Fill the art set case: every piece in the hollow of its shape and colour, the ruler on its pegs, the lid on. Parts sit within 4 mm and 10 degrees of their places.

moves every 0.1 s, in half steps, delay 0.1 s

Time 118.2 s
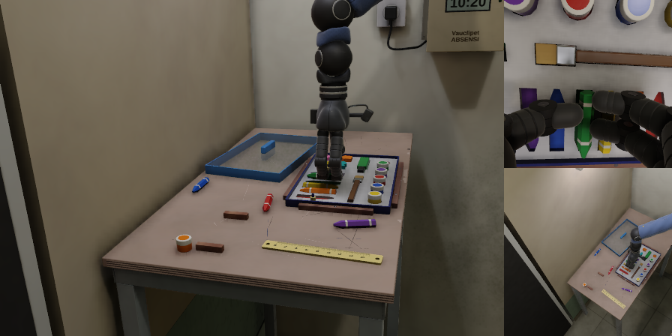C519 R544599533497600491469491405006t500484659i515513660m485513660e633453568

R497502501501500503500
R500502500t500504498
R503502499t500501499i500499499m500499499
R501502498t500499500i500501500m500501500
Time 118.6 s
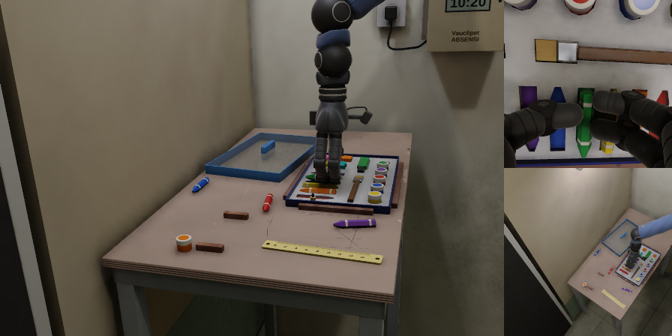C519 R544600534496600491470491405006t500484659i515513660m485513660e633454568

R501502498t500498500i500503500m500503500
Rt500496500i500504500m500504500
Rt500497500i500504500m500504500
R502496497t500499500
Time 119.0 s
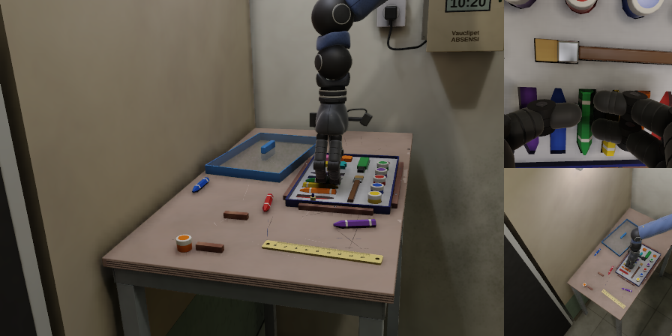C519 R543601534496600491470491405012t500481659i515516660m485516660e633454568

R502494497t500498500i500504500m500504500
R501488498t500489501i500512500m500511500
R499480497500498500500t500483502i500519504m500519504
R491470492502488501500t500483509i500524516m500524516
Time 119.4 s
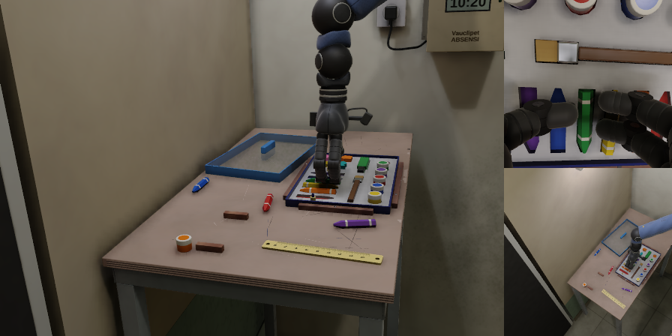C519 R544600534496600491470491405028t500474659i515524661m485524661e634453568

R478462487503476502500t500482516i500516514m500516514
R459452478503458502500m500508509e458480492
R447448471504442500500i500505504m500506504e438472486
R433456464505428503500t500498502e425474481
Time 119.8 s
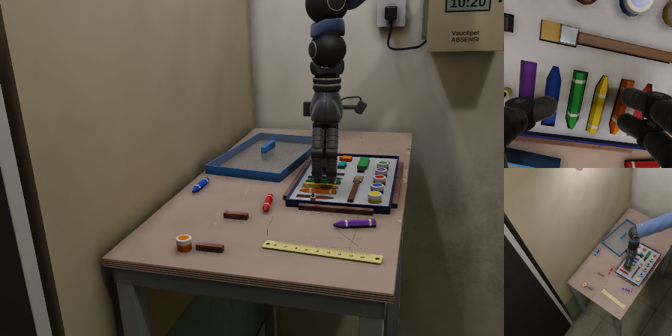C519 R537591531496600493495492400068t500453675i515544675m485544676e626448566

R426470460507418504500e410480474
R420480459508414502500t500498500i500501501e399482466
R421492457506412501500e395482461
R422504458504412500500
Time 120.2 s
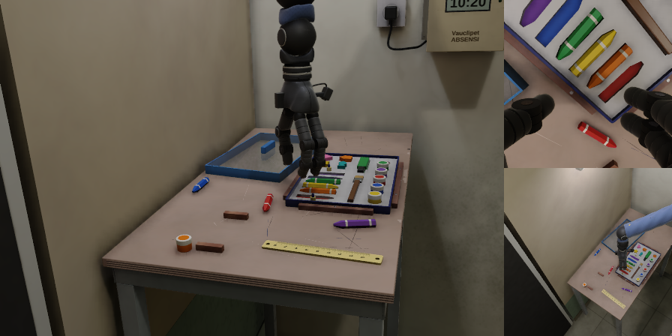C519 R520586522498600496555497416074t500451676i515548678m485548678e605443559

R421508460504414500500
R433516465504424500500
R442518468503434502500e424498455
R460514476503452502500
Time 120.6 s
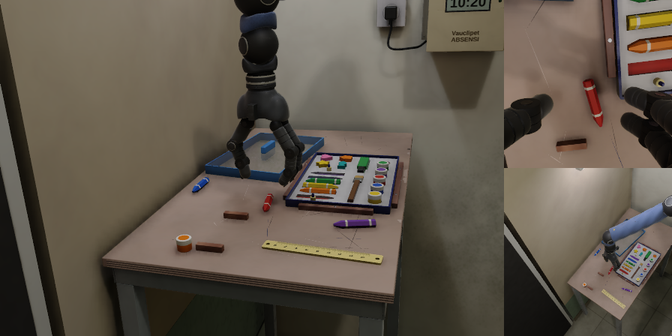C519 R503589514500600498593499464075t500450676i515548678m485548678e585442548

R474506485502470501500
R491502492502486501500
hold
hold
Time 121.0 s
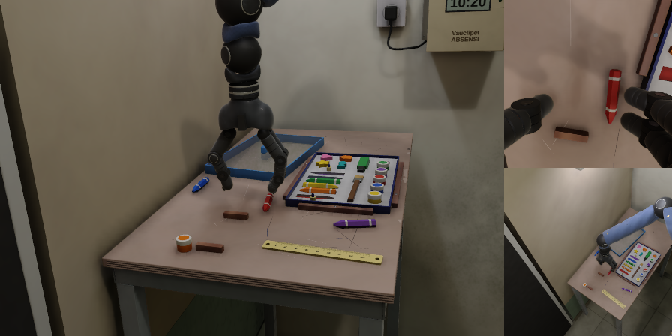C519 R498591512500600500599500484075t500450676i515548678m485548678e581441545

R501496498
R499498497500500500500
R500500500e499514502
R500504500e502526504
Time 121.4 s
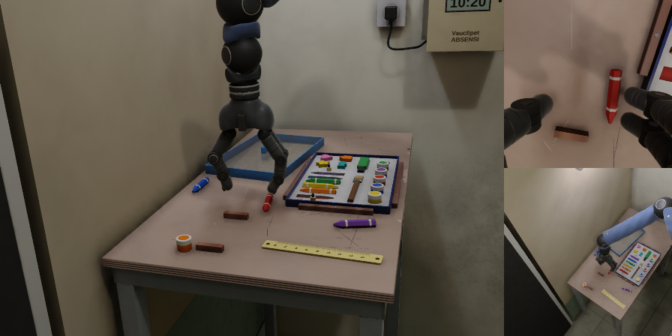C519 R498591512500600500599500484075t500450676i515548678m485548678e581442545

R502510501
R503512499e502530501
R501510498
R502514497
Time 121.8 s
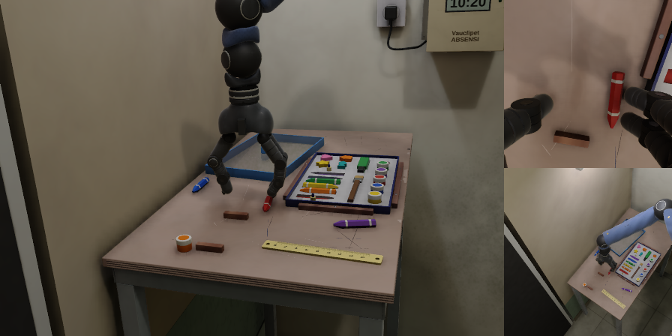C519 R498594512500600500599500484075t500450676i515548678m485548678e582447546

R500512496
R502510497
R501508498
R501504498
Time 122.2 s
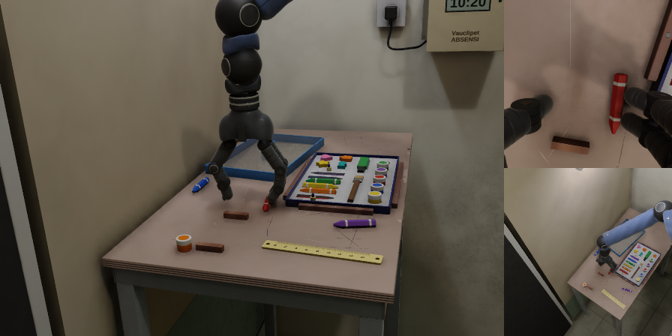C519 R498597512500600500599500484075t500450676i515548678m485548678e581449545

R496500500
R488498500
R478496501
R473496502
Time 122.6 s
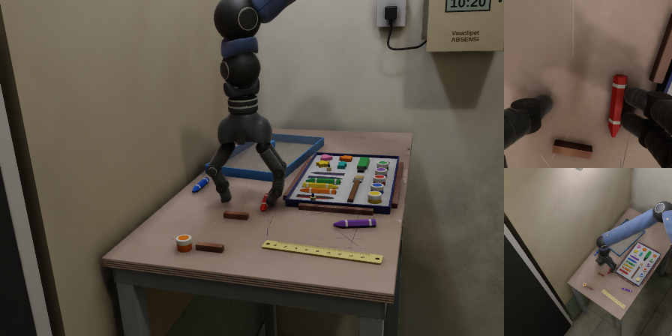C519 R496598513500600500599500484075t500450676i515548678m485548678e579450544

R476496502
R484496500
R497492498
R507486497t500504496i500496496m500496497
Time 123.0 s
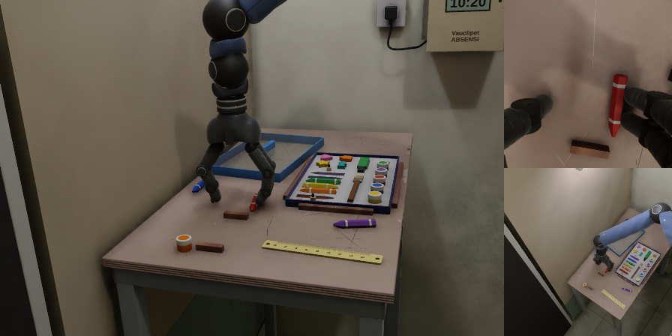C519 R491598513500600500599500484075t500450676i515548678m485548678e577450542

R505476499t500509490i500488485m500488485
R503468499t500512485i500487483m500487483
R500460496t500512486i500489487m500489487
R500454496t500508492i500490495m500490495
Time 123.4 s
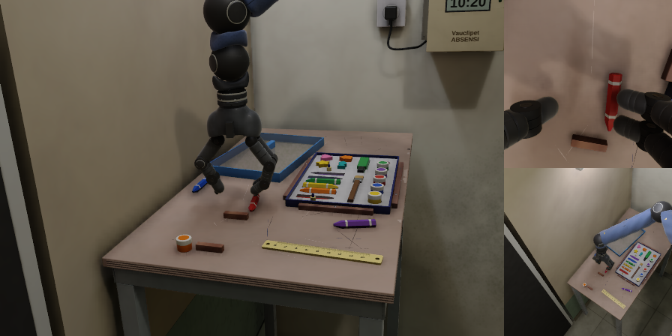C519 R492593513500600500599500484050t500462664i515535663m485535663e579446544

R501454498t500505497i500490499m500490499
R501460498t500503499i500495500m500495500
R502476497t500504500i500496500m500496500
Rt500505500e493496496
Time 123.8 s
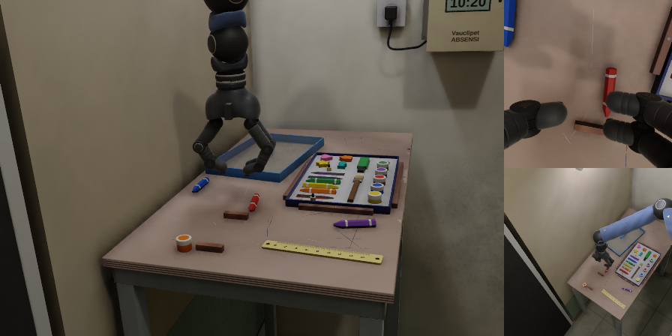C519 R492584513500600500599500484034t500469658i515525660m485526660e580442545

Ri500499500m500499500
R501496498t500504499i500499499m500499499
Rt500499500i500499500m500499500
Rt500501499i500498499m500498499
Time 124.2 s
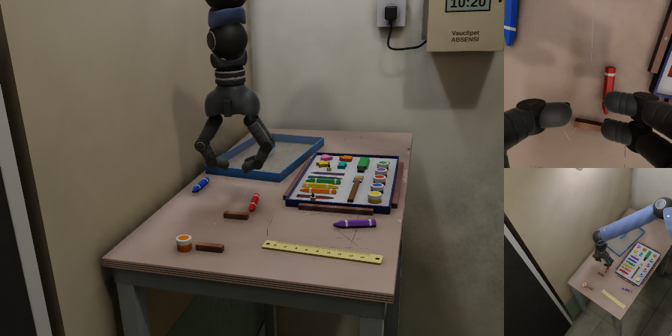C519 R492584513500600500599500484027t500474658i515523660m485523660e580442545

Rt500501500i500499500m500499500
R504498498i500499500m500499500
Rt500501501i500500501m500500501
hold
R501496498
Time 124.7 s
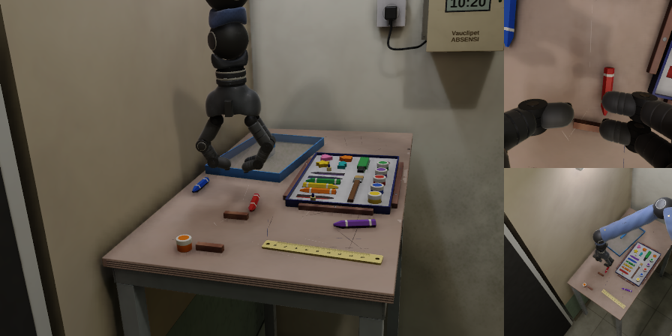C519 R492584513500600500599500484025t500475659i515523661m485523660e580442545

hold
R501504498i500499499m500499499
R502518497t500503499i500497499m500497499
R507528497t500501500i500499500m500499500
R513534501499500497500t500502499i500498499m500498499
R526532504498500492500t500502500i500499500m500498500
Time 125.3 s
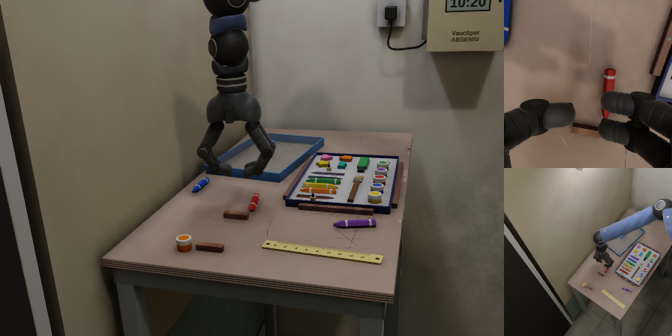C519 R493589513501600500599499484022t500477658i515521660m485521660e579445544

R537528504498500487500t500501500m500499500
R536518505498500487500t500502499i500498499m500498499
R531510502497500489500t500501500i500499500m500500501
R519502500500500493500t500502500i500499500m500498500
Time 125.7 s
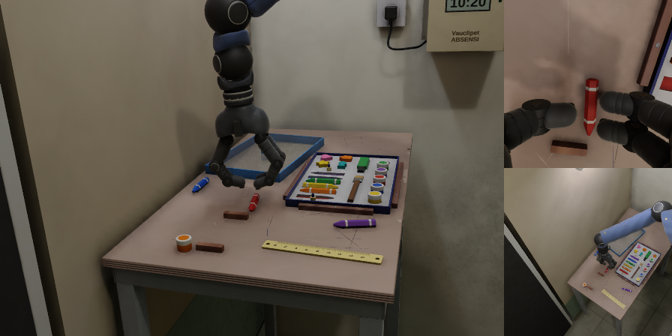C519 R500596515509600498598490484018t500478658i515520659m485520659e578448544

Rt500500501m500500501
R501498498i500500501
R501498498
hold
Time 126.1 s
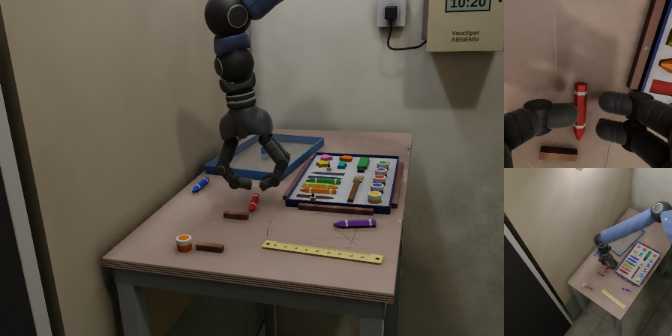C519 R502596515512599498598488484018t500479658i515519660m485519660e578449543

hold
hold
R499496497
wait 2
R502496497
hold
R501498498
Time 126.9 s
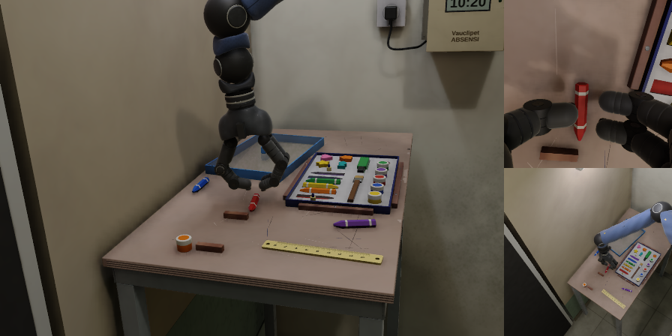C519 R501596515512599498598488484018t500479658i515520660m485519660e578449543

R498508499
R497518501500498500500
R498520499
R499518497
